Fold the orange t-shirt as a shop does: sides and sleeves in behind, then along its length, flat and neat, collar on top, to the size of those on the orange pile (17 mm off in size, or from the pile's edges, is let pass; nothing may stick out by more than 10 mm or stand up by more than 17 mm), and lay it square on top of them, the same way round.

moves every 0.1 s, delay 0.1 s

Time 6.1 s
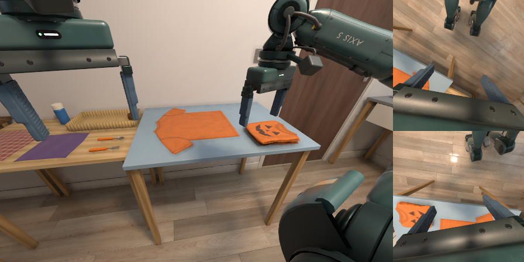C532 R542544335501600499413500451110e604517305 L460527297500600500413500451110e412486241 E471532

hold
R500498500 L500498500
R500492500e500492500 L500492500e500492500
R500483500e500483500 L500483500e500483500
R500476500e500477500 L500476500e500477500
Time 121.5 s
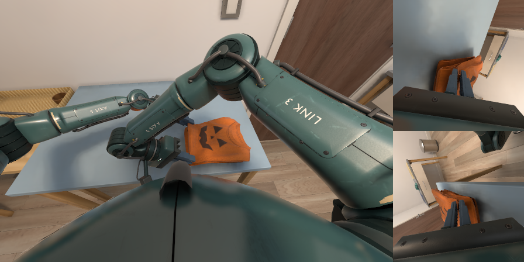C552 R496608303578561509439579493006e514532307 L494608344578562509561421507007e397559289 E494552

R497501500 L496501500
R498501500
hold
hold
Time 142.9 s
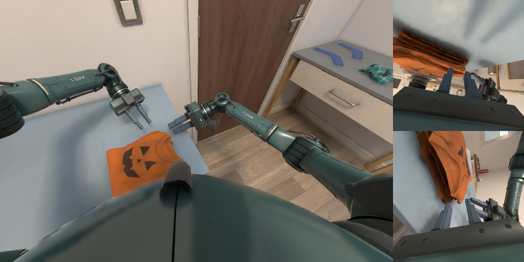C552 R474605333411530464473405488032e573587298 L451603338557566451566500575027e401546295 E494552

R495499497
R495499497
R494499497
R494499497
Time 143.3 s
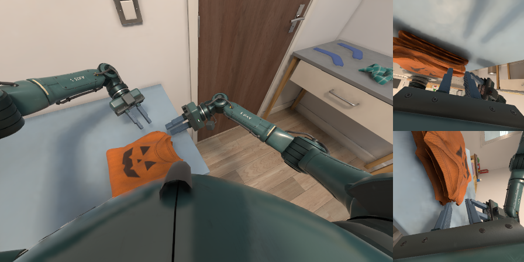C552 R472604332411530464472405488032e573587298 L451603338557566451566500575027e401546295 E494552

R494500498
R495500498
R495500498
R495499497
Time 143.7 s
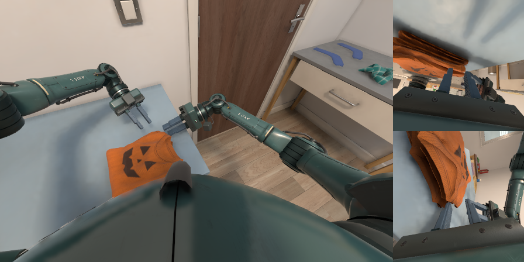C552 R470604331411530464473405488032e572587298 L451603338557566451566500575027e401546295 E494552

R495499497
R495500497
R494500498
R494499498
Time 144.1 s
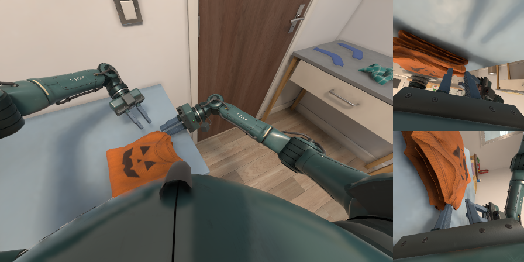C552 R467604330411530464472405488032e570588298 L451603338557566451566500575027e401546295 E494552

R495497498
R496496498
R497495498
R498495499
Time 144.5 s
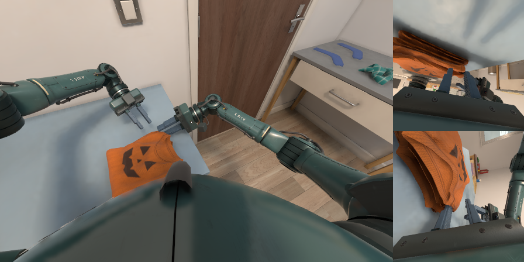C552 R465603329411530464473405488032e570588298 L451603338557566451566500575027e401546295 E494552

R498496499
R498497499
R498498499
hold
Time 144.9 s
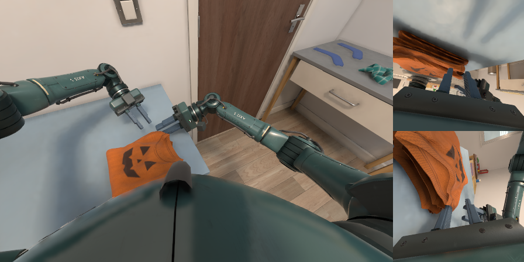C552 R465601329411530464472405488032e570587298 L451603338557566451566500575027e401546295 E494552

hold
hold
R500500500500500499468
hold
R500501500500501499500
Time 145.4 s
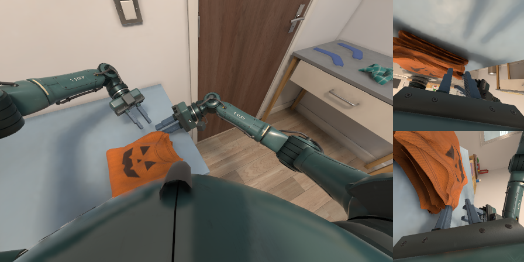C552 R464601329412530464472405488027e569587299 L451603338557566451566500575027e401546295 E494552

hold
R500502500
hold
R500501500
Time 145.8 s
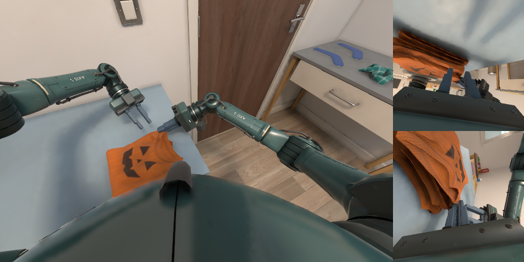C552 R465602329412531465471405489003e570587299 L451603338557566451566500575027e401546295 E494552

hold
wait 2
R500498500
R500497500
R500495500
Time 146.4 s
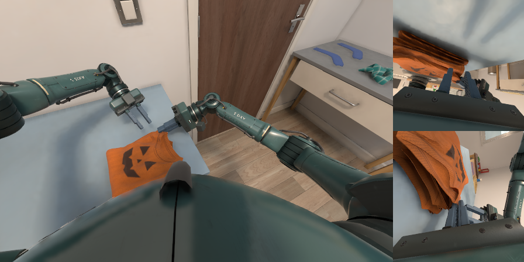C552 R464601329412531465471405489003e570587298 L451603338557566451566500575027e401546295 E494552

R500494499
R500493499
R500492499
R499491499
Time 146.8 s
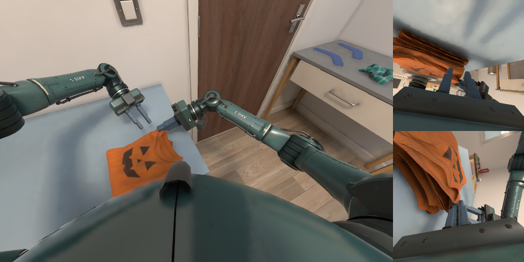C552 R465599328412531465471405489003e570586299 L451603338557566451566500575027e401546295 E494552

R499491498
R500493498
R500494499
R500496499
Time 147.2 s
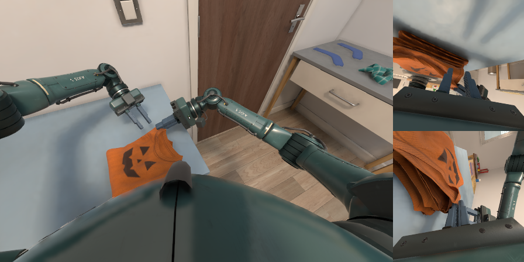C552 R464595328412531465471405489003e571585300 L451603338557566451566500575027e401546295 E494552

R499497499
hold
hold
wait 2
L500500500500500500480
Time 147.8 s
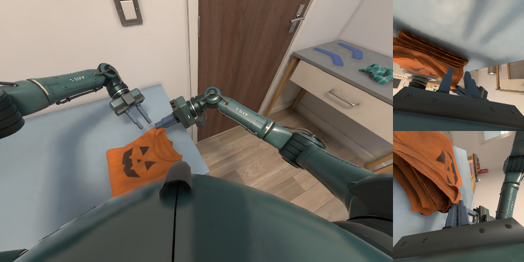C552 R464595328412531465471405489003e571585300 L451603338557566451566500575027e401546295 E494552

R501499500 L501500499
R501498499501500499500 L502500497
R501498499 L504500496
R500498499501499499500 L504499496499500500500
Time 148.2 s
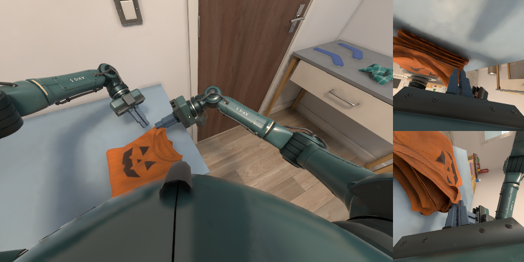C552 R464594327412532465470405488003e572585300 L452603337557566451566500575004e401545295 E494552

R500497499500499499500 L504499495
R500496499500500498500 L505500495
R501496498501500498500 L505500494
R501497499 L505500494
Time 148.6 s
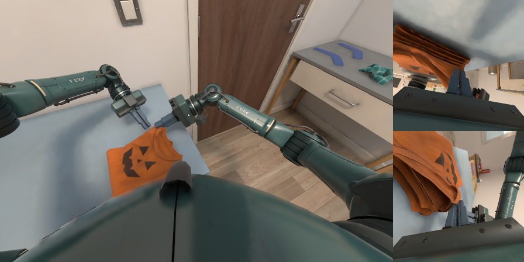C552 R464593327413534465468406488003e572584301 L454603335557566450566500575004e400545294 E494552

R501497499501500499500 L504499495
R501497499 L504499496
R501497498500500499500 L504500496
R500498499500500499500 L503500497
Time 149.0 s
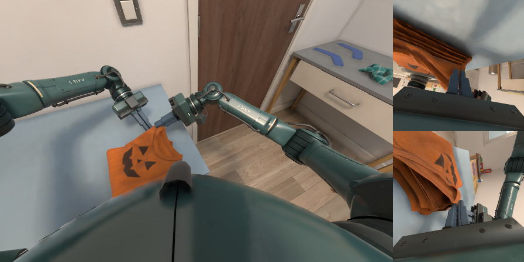C552 R465592326413536465467407486003e573583301 L456603333556566450566500575004e398545293 E494552

hold
R500500500
L500500500
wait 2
R501501500500500501500
R502502499499500502500
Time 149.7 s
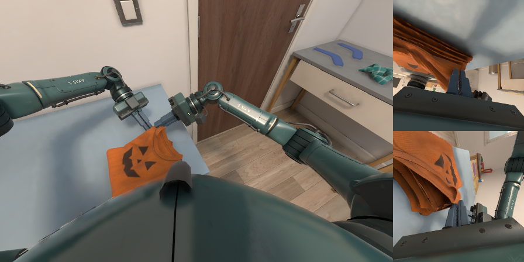C552 R465591326414536465466407486003e573582302 L456603332556566450566500575004e398545293 E494552

R502504497 L500499499
R502505495 L501498498
R502507494 L501497498
R503508495 L502498497
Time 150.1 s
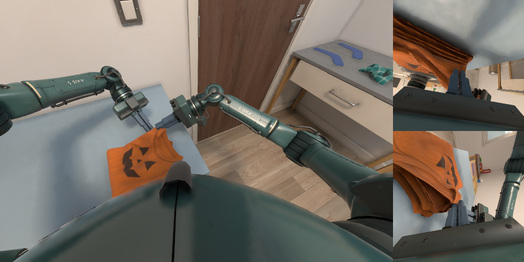C552 R466593325413535465468406487003e574584300 L456602332556566450566500575004e397544293 E494552

R503508495 L502499496
R502508494 L502500495
R502508495 L502500494
R502508496 L503502494
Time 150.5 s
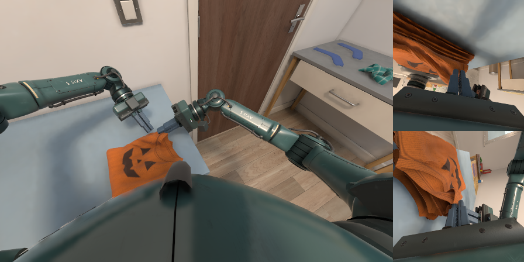C552 R467596322413534465468406487003e576586298 L457602330556566450566500575004e396544292 E494552

R502506497 L503503494
R501505498 L503505494
R501504499 L502505495
R500503500 L502506495
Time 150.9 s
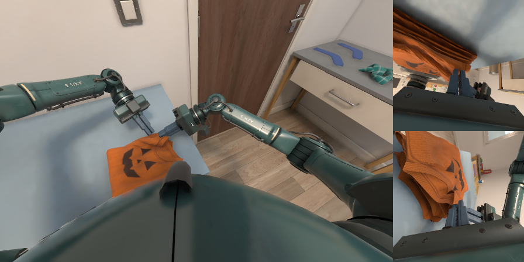C552 R467599321413535465468406487003e576587297 L458603328556566450566500575004e395545291 E494552

R500502500 L502506497
L501505498
L501504498
L500503498
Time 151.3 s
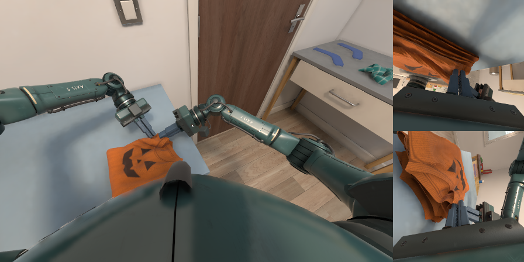C552 R467600321413535465468406487003e576587297 L459605327557566450566500575004e395545291 E494552

L500502499
hold
hold
hold
hold
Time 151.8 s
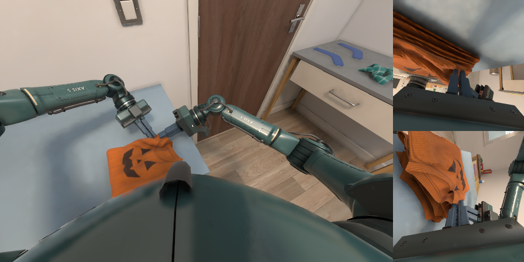C552 R467600321413535465468406487003e576587297 L459606326556566450566500575004e395546290 E494552

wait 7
L500501500
hold
L500502500
L500502500
L500502500
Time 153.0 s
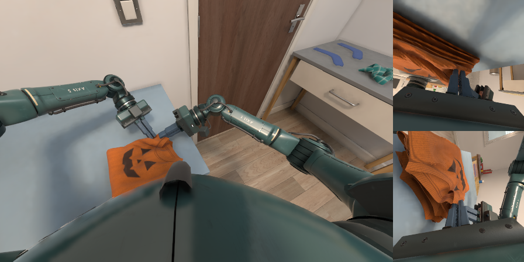C552 R467600321413535465468406487003e576587297 L459607326556566450566500575004e395546291 E494552

hold
L500501500
L500502500
hold
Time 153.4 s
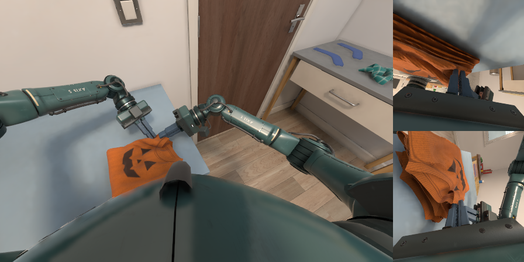C552 R467600321413535465468406487003e576587297 L459607326556566450566500575004e395546291 E494552

hold
hold
R500499500500500501511
R500499500499500502500
R500499500
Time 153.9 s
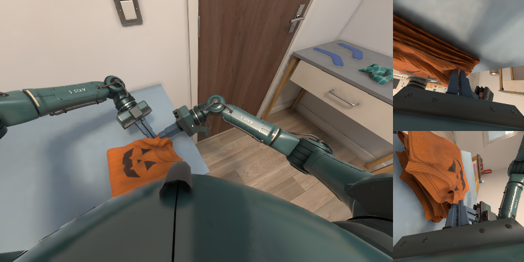C552 R467599321413534465468406487006e576587296 L459608326556566450566500575004e395547291 E494552

R500499500
R501498500
R501498500
R502498501
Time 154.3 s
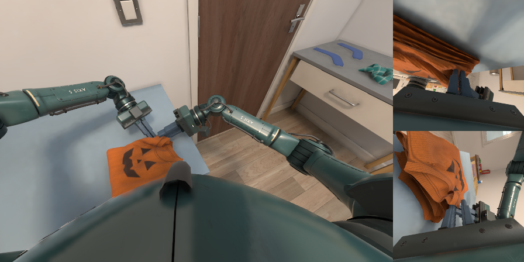C552 R468599321412533465470405488014e576588296 L459608326556566450566500575004e395547291 E494552

R502498502 L500501500
R502498502
R502498502
hold
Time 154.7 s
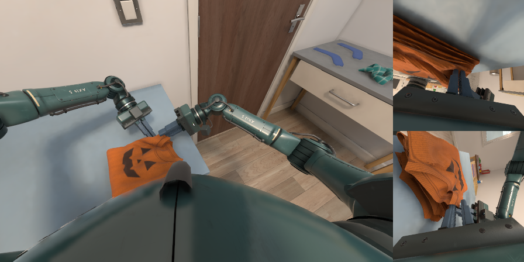C552 R468598322412533465470405488014e577587296 L459608326556566450566500575004e395547291 E494552

hold
hold
hold
R500500500500500501486
hold
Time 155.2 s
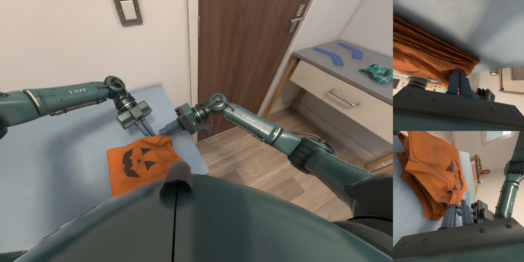C552 R469598322412533465470406488014e577587296 L459608326556566450566500575004e395547291 E494552

R500501500
hold
hold
hold
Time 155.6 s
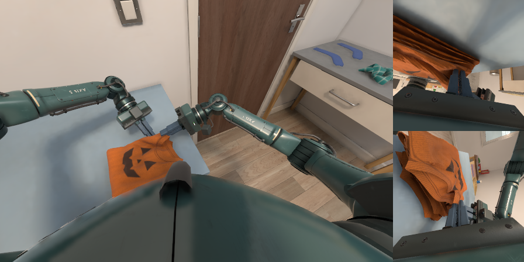C552 R469598322412532465470405488002e577587296 L459608326556566450566500575004e395547291 E494552

R500499500
R499498501
R498496502
R498495504
R498494505
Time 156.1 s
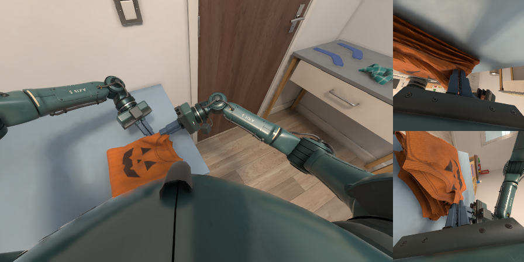C552 R468597323412532465470405488002e576587297 L459608326556566450566500575004e395547291 E494552

R497494506
R496494506
R496495506
R496496506
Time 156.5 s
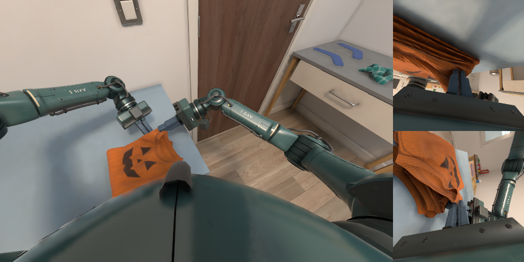C552 R467594325412532465470405488002e574585299 L459608326556566450566500575004e395547291 E494552

R497497506
R498498505
R498499503
hold
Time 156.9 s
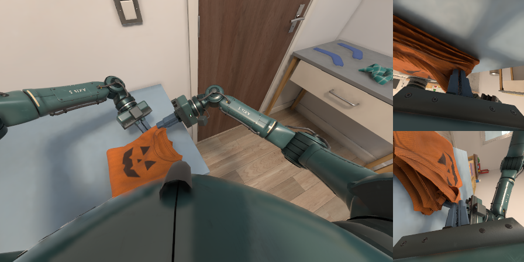C552 R466593327412532465470405488002e573585300 L459608326556566450566500575004e395547291 E494552

hold
hold
R500500500500500501500 L500498500501500501500
R500500501499500502500 L500497500
L500496501
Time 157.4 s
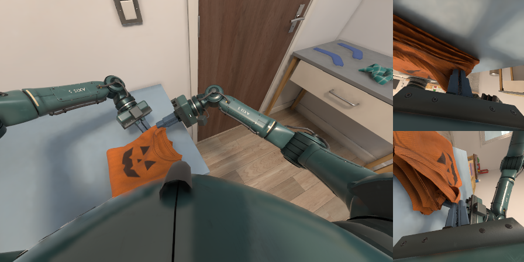C552 R465593328412531465472405488002e572585300 L459607326556567451566500575004e395546291 E494552

L499496501
L498495502
R499500500 L497495503
R499501501 L495494506
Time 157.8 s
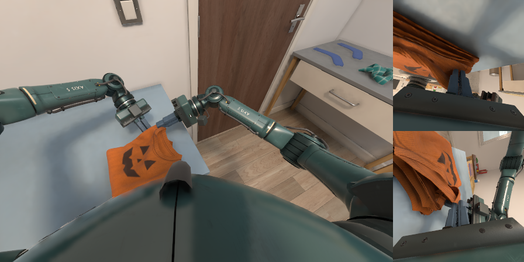C552 R465593328411530464472405489002e572585300 L459606327556567451566500575004e395545291 E494552

R499503502 L494494507
R499504503 L493494508
R499505503 L492494509
R499505504 L490495511
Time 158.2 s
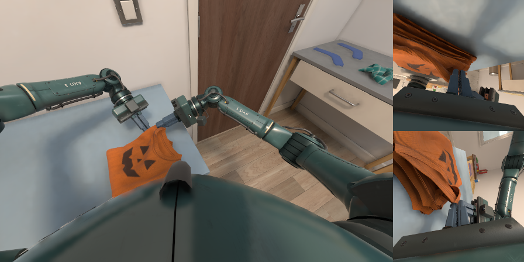C552 R465595329411530464472405489002e571585300 L455603330556567451566500575004e396544291 E494552

R498507503 L490496511
R498508503 L491497510
R499508502 L492498509
R500508502 L493499508
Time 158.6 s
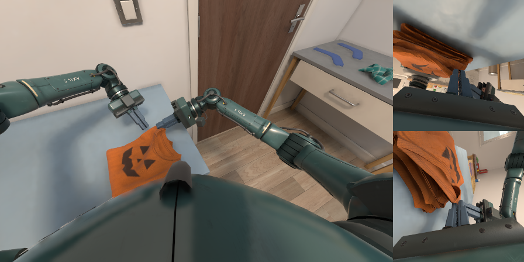C552 R464598330411530464472405489002e569586300 L451601334556567451566500575004e398544293 E494552

R500508502 L495500506
R500508502 L496501504
R500508502 L497501502
R500507502 L499500501
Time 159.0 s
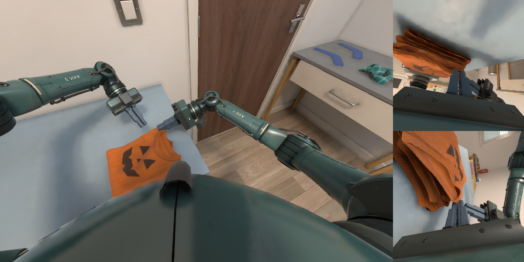C552 R464601331411530465472405489002e568587299 L450601336556567451566500575004e399545294 E494552

R500506501
R500504500
R500504500
hold
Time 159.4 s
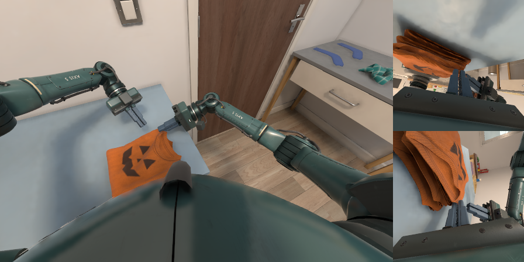C552 R464603331411530465472405489002e568587299 L450601336556567451566500575004e399545294 E494552

R500502500
hold
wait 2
R500499500500500500514
R500497500
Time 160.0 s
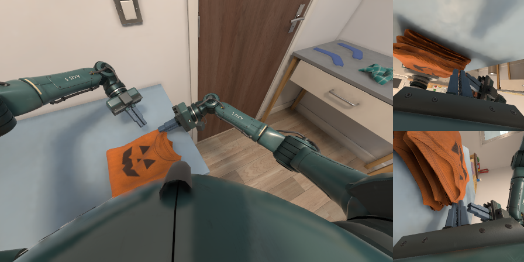C552 R464604331411530465472405489002e567587299 L450601336556567451566500575004e399545294 E494552

R500496500
R500496500
R500497500
R501498500
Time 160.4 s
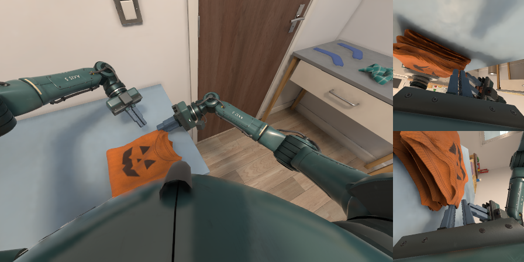C552 R464602331411530465472405489016e568587299 L450601336556567451566500575004e399545294 E494552

R503499500
R504500501
R506502502
R508503504
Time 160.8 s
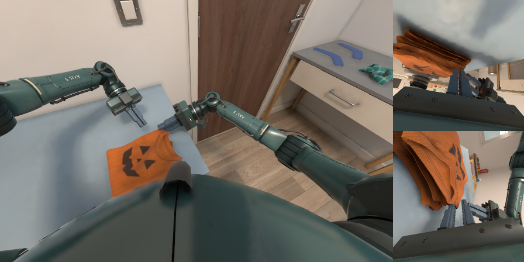C552 R466602331411530465472405489016e569587299 L450601336556567451566500575004e399545294 E494552

R511503505
R514502505
R516502504
R518502504500501500500
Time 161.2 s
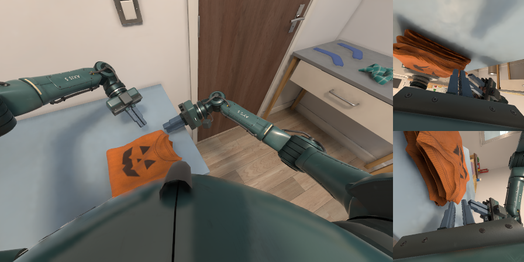C552 R471603333411530465472405489016e572587298 L450601336556567451566500575004e399545294 E494552

R521501503500502500500
R523501500500502500500
R523502495500503500500
R523503489500504500500
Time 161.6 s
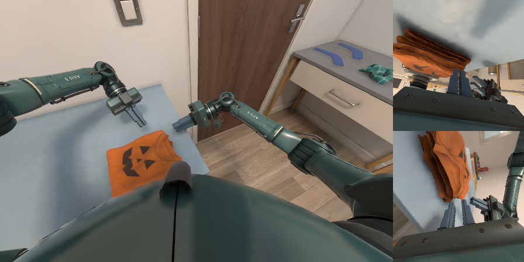C552 R479604334411530467472405489016e577587296 L450601336556567451566500575004e399545294 E494552

R521503483500504500500
R517504479500504500500
R514505477500504500500
R512505477500504500500e524500481
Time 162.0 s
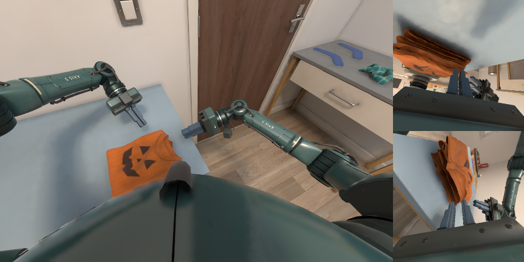C552 R487605326409530473471405491016e589589288 L450601336556567451566500575004e399545294 E494552

R509504481
R506504485500501500500
R503503490
R502502493
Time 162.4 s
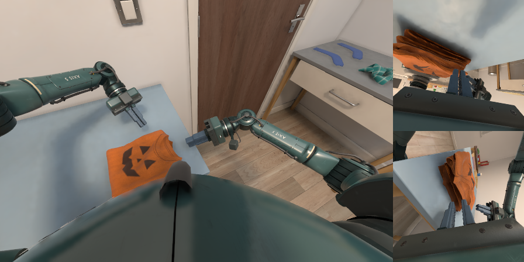C552 R491607319408530476471405492016e597589282 L450601336556567451566500575004e399545294 E494552

hold
R500500499
hold
hold
L500498498503501502524
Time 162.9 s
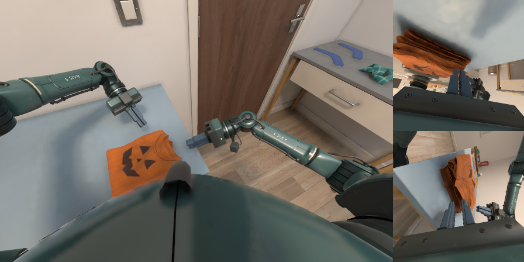C552 R491607318408530476471405492016e598589281 L450601336556567451566500575004e399545294 E494552

L501496495506503504500e492486496
L502495493508504505500
L502494492508505506500
L502494492509505507500
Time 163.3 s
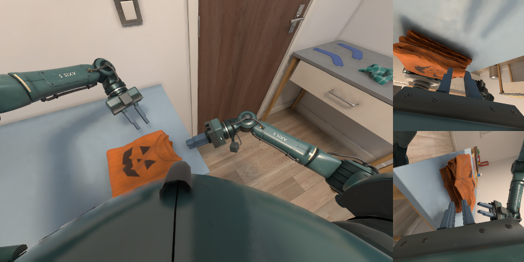C552 R491607318408530476471405492016e597589281 L450600334550574455569498572028e396541292 E494552

L503493491511506508500
L503494490512507509500
L503494490512507510500
L503495490513507510500
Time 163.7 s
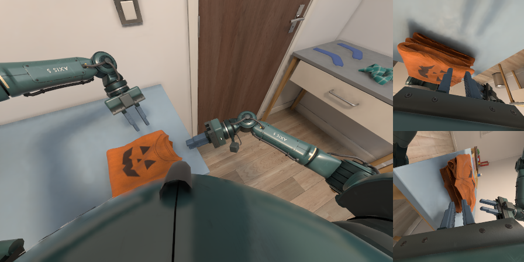C552 R491607318408530476471405492016e597589281 L451598331536586464576496565028e392534289 E494552

L503495490513507510500
L503496490513507509500
L503497491512507509500
L502498491511507509500
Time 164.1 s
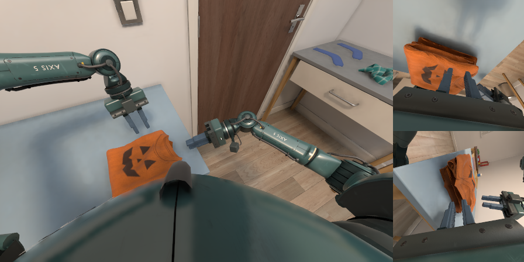C552 R491607318408530476471405492016e597589281 L453596326518596480583495555028e390526286 E494552

L503498491511506509500
L503498492510506508500
L502499493509505507500
L501500494508505506500
